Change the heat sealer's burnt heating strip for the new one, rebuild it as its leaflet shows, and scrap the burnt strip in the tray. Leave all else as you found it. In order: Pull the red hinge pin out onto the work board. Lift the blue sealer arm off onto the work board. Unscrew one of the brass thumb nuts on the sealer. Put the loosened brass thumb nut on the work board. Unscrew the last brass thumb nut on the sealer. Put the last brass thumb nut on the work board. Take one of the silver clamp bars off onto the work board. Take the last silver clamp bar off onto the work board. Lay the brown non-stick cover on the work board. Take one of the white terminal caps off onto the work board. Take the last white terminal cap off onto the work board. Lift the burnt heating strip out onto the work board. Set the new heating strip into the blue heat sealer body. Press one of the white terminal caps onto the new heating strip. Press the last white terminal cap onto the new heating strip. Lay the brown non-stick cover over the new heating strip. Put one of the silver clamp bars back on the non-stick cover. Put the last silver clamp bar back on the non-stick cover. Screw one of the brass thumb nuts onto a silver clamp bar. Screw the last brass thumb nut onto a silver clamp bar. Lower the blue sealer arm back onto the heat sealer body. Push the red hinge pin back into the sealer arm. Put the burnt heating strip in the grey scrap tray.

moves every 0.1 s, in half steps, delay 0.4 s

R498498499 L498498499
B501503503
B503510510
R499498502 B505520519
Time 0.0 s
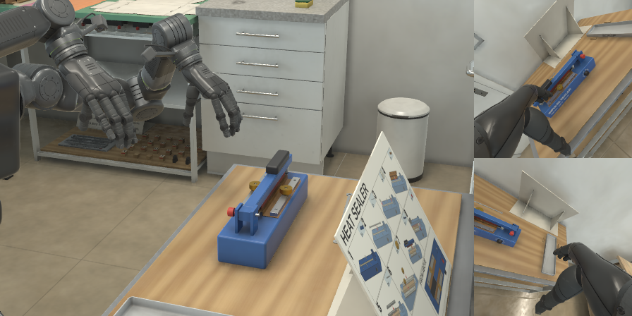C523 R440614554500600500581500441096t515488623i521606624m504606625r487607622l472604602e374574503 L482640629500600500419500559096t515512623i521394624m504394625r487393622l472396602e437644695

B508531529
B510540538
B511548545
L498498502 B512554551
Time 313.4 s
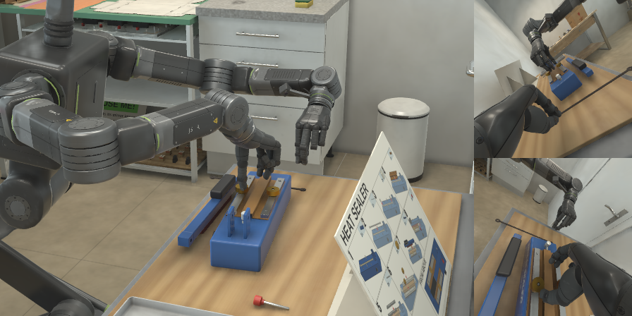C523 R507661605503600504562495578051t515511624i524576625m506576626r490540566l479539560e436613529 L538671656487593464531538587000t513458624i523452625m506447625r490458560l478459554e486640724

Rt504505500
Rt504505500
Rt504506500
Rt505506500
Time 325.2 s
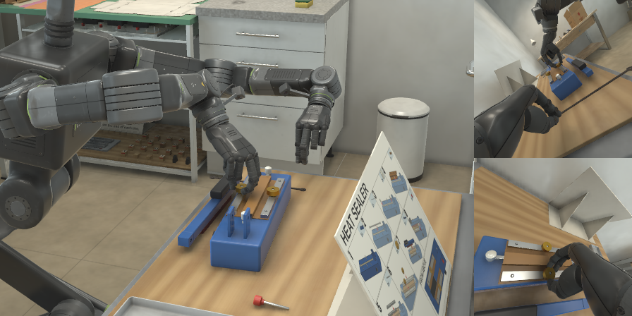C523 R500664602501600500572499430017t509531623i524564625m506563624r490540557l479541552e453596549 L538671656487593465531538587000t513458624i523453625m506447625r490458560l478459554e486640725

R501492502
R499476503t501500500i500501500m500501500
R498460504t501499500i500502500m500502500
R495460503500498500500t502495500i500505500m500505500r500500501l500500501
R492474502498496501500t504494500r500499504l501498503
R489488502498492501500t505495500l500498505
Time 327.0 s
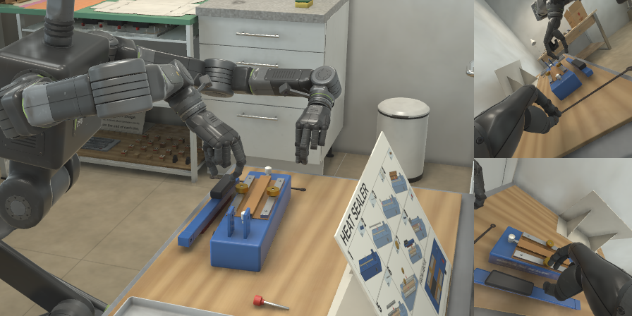C523 R491658607505600498587495452033t515523625i524571626m506571626r490540566l479539559e448592546 L538671656487593464531538587000t513458624i523453625m506447625r490458560l478459554e486640725

R492540502499496498500e512520505
R494530501
hold
hold
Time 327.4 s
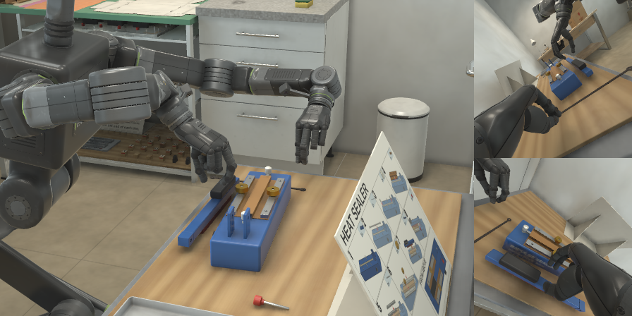C523 R485663609508600497593492465033t515523625i524571626m506571626r490540566l479539559e448594544 L538671656487593464531538587000t513458624i523453625m506447625r490458560l478459554e486640725

hold
hold
hold
hold
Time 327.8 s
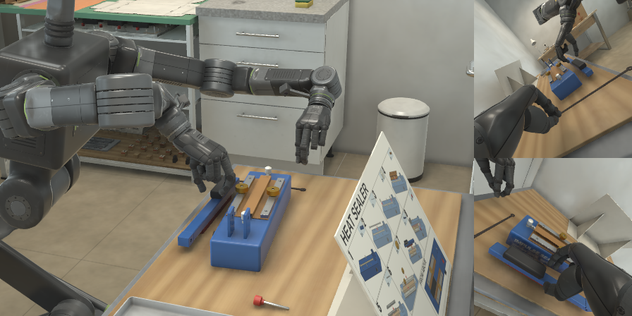C523 R485668610508600497594491466033t515523625i524571626m506571626r490540566l479539559e450597545 L538671656487593464531538587000t513458624i523453625m506447625r490458560l478459554e486640725

R500498500
hold
R499498498
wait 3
R498512501500498500500
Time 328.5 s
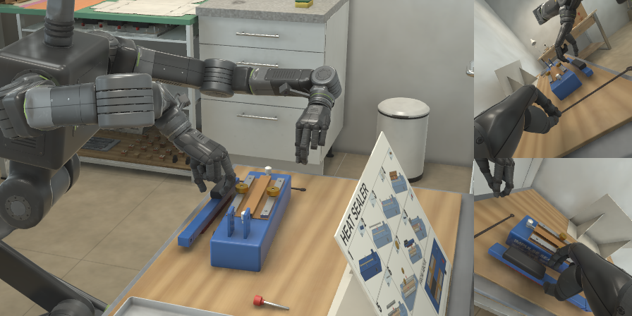C523 R485668610508600497594491466033t515523625i524571626m506571626r490540566l479539559e450597545 L538671656487593464531538587000t513458624i523453625m506447625r490458560l478459554e486640725

R497526499
R497536499
R497536499t500504500i500495500m500496500
R498528501t500506500i500493500m500494500
R497518499i500493500
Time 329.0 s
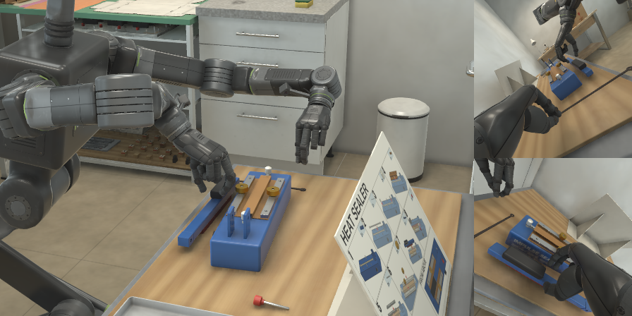C523 R485669609508600497594491466033t515523625i524571626m506571626r490540566l479539559e450597545 L538671656487593464531538587000t513458624i523453625m506447625r490458560l478459554e486640725

R497508499t500505500i499498500m500494500
Rt500505500i499501499m500494500
Rt501503499i499495499m500498499
Rt501510497i499490498m500494497r500501498l500500499
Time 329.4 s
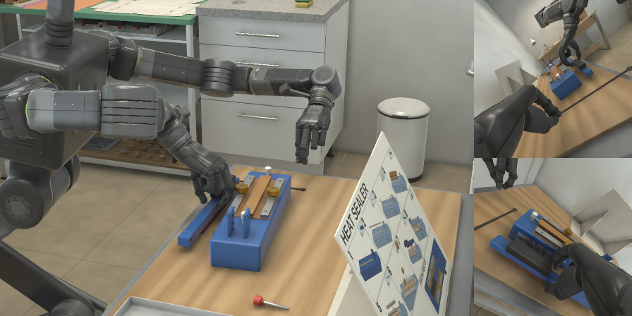C523 R485676609508600497594491467027t515526625i524568626m506568626r490540566l479539559e451602545 L538671656487593464531538587000t513458624i523453625m506447625r490458560l478459554e486640725

Rt502518494i499486497m499491495r500500497l501500497
Rt502521493i499487496m499490496
Rt502522493i498487496m499490496r500500497
R498498501r500500497l501501498
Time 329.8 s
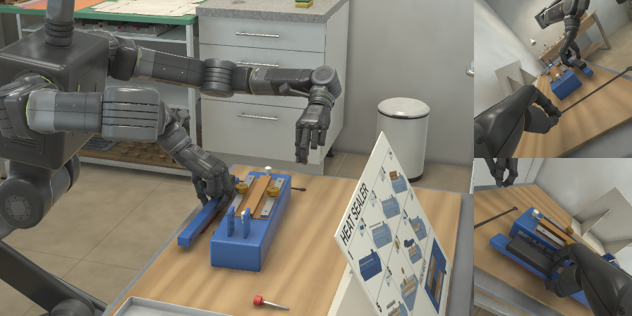C523 R485677609508600497594491467021t515529625i523566626m507565627r490540566l479539559e452603545 L538671656487593464531538587000t513458624i523453625m506447625r490458560l478459554e486640725

Rl501501498
R498490501r500500497l500500498
R498476501l500500498e495478499
R503452498
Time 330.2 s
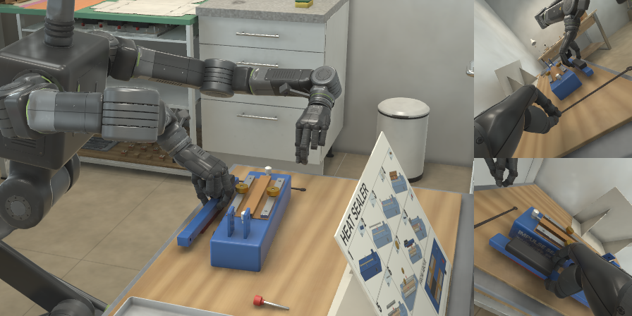C523 R485677609508600497594491467019t515530624i524563626m506563625r490540563l479539556e452603545 L538671656487593464531538587000t513458624i523453625m506447625r490458560l478459554e486640725

R510428497502498499500r500501497l500501498
R512422493
R515436494
R517450493500498500500
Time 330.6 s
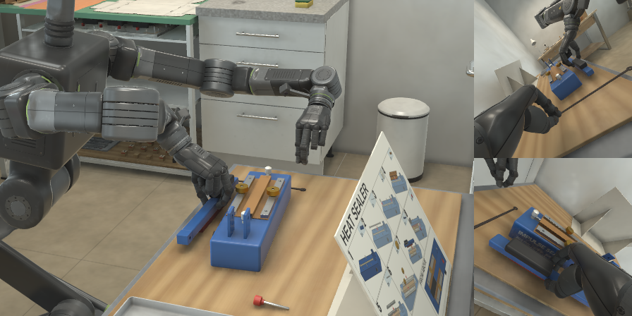C523 R485676609508600497594492467019t515529624i524563626m506563625r490540560l479540554e451602545 L538671656487593464531538587000t513458624i523453625m506447625r490458560l478459554e486640725

R518458492r499501499l500501499e482476492
R520458491499498498500
R518464492499498498500
R520468491r500502499
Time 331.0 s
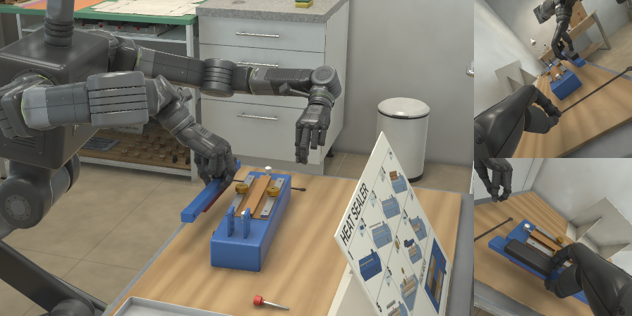C523 R487663608508600498594492467019t515529624i524563626m506563625r490541557l479541552e447595543 L538671656487593464531538587000t513458624i523453625m506447625r490458560l478459554e486640725

R528468488500496500500
R530468487
R525476488500496500500
R527482486499496498500
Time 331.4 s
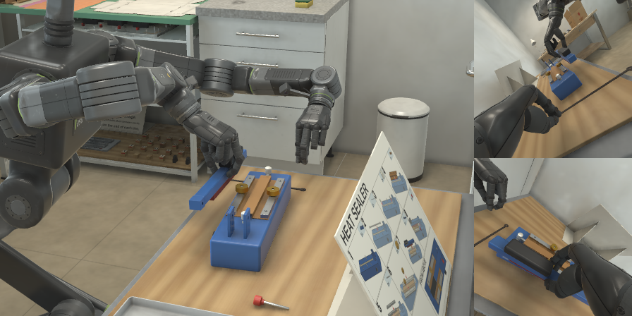C523 R491656607508600497595491469019t514529624i524563626m506563625r490542556l478542551e444591541 L538671656487593464531538587000t513458624i523453625m506447625r490458560l478459554e486640725

R538484482499496498500
R541486483501496497500
R533490485502496499500e497502499
R525498488500496500500
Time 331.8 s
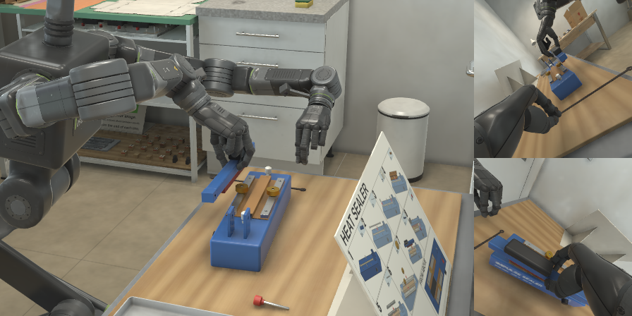C523 R497651604508600497595492471019t514529624i524563626m506563625r490543556l478542551e442590540 L538671656487593464531538587000t513458624i523453625m506447625r490458560l478459554e486640725

R525504488500496500500
R523504491
R513502495
hold
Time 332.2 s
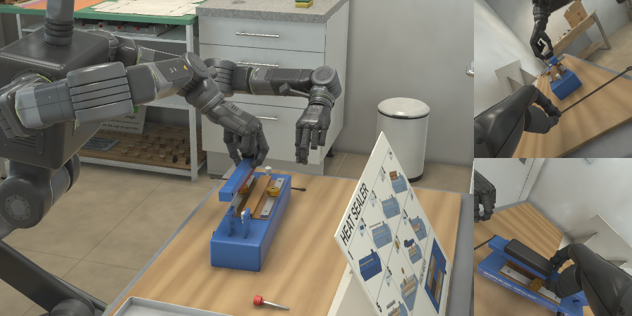C523 R504649601509600498596491474019t514529624i524563626m506563625r490543556l478542551e441591538 L538671656487593465531538587000t513458624i523453625m506447625r490458560l478459554e486640725

hold
hold
hold
hold
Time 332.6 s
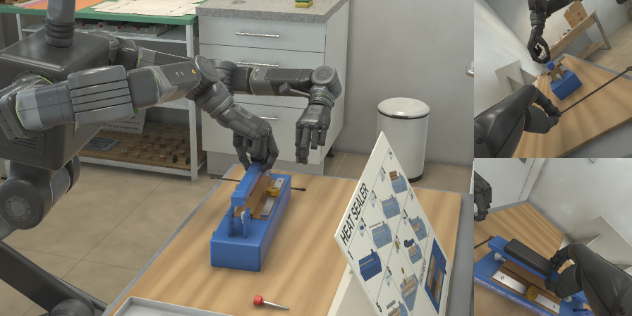C523 R508651599508600498597491475019t514529624i524563626m506563625r490543556l478542551e441592538 L538671656487593464531538587000t513458624i523453625m506447625r490458560l478459554e486641725

hold
R499498498503500501500
R499502498505502504500
R501504497508502505500
R500504500508502505500
R502504499t501522492
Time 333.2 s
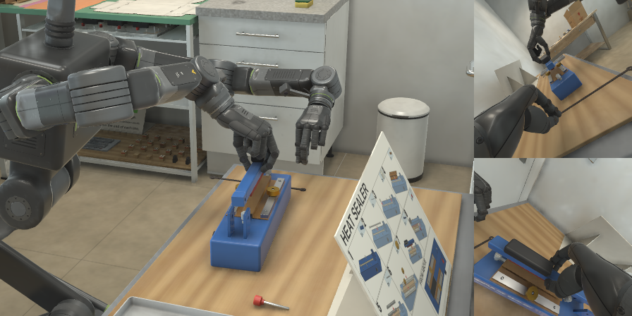C523 R508651599509600498596491475019t514529624i524563626m506563625r490543556l478542551e441592538 L538671656487593464531538587000t513458624i523453625m506447625r490458560l478459554e486641725

R500504500
R498504501
R494504501
R494506501
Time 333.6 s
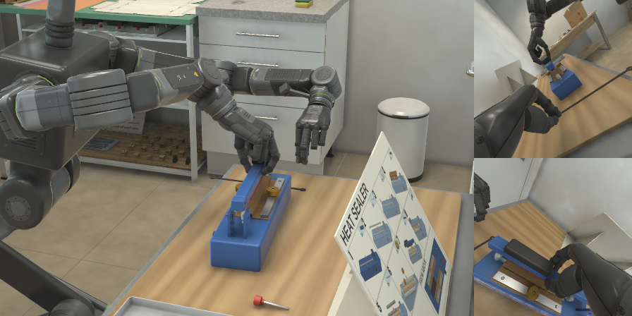C523 R509652599506600502596495474019t514529624i524563626m506563625r490543556l478542551e441594537 L538671656487593464531538587000t513458624i523453625m506447625r490458560l478459554e486641725

R497510499
R500514500
R500514500
R498514501t504522493
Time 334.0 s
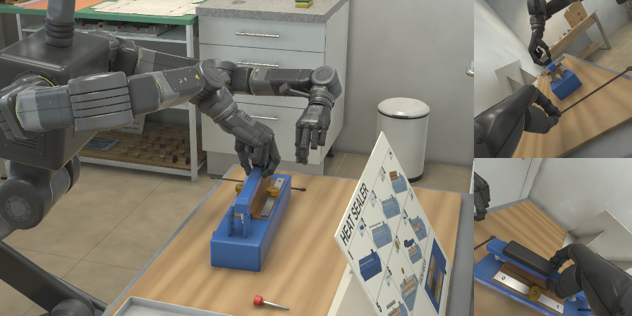C523 R509654599505600503596495474019t513529624i524562626m506563625r490543556l478542551e441594537 L538671656487593464531538587000t513458624i523453625m506447625r490458560l478459554e486641725

R497514502
R497516502e503502501
Lt501498499
hold
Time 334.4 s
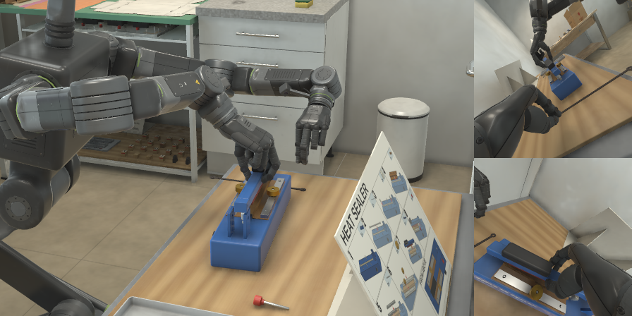C523 R509657599505600502596495474019t513529624i524562626m506563625r490543556l478542551e441596537 L538671656487593465531538587000t513458624i523453625m506447625r490458560l478459554e486641725

hold
Lt501497499
hold
hold
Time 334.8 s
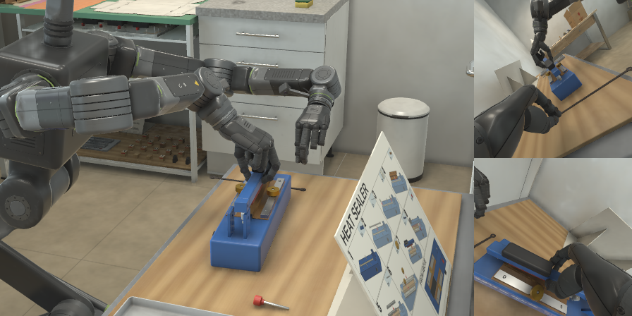C523 R509657599507600502596494474018t513529624i524562626m506563625r490543556l478542551e442596537 L538671656487593464531538587000t513458624i523453625m506447625r490458560l478459554e486640724

R497502499
R496492500
R497482502
R497472502
R498464501
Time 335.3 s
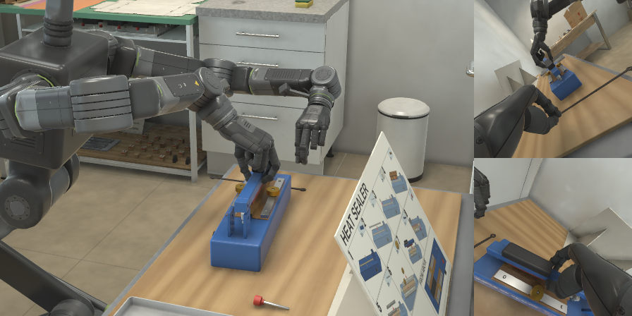C523 R509657599506600502596495474018t513529624i523562626m506563625r490543556l478542551e442596537 L538671656487593465531538587000t513458623i523453625m506447625r490458560l478459554e486640724

R497466499
R497478499
hold
Rt505523492m500491497
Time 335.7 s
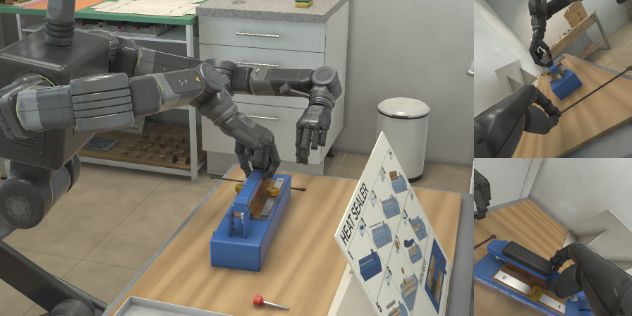C523 R509654599505600502596496474019t514529624i524562626m506563625r490543556l478542551e441595537 L538671656487593465531538587000t513458623i523453625m506447625r490458560l478459554e486640725

hold
hold
R497496499510504497500
R497496499519508496500
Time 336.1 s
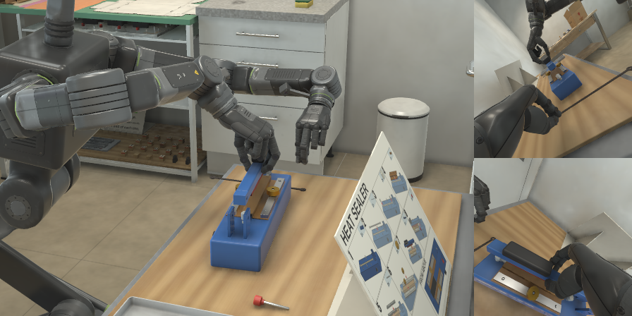C523 R509651599505600502596495474019t514529624i524562626m506563625r490543556l478542551e440593537 L538671656487593464531538587000t513458623i523453625m506447625r490458560l478459554e486640725

R499498498517508497500
R498498501508504498500
R498496501
hold
